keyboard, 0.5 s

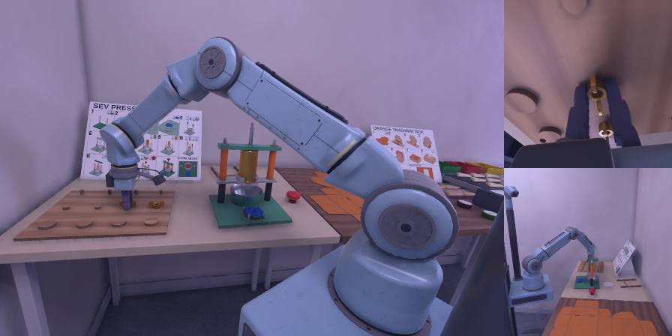R -319 328 588, 0 100 0, -23 0 97, 18. Base. Camera 351, 3 30 95, 99 -10 0

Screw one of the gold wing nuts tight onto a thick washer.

> d9 r37 w4 x10
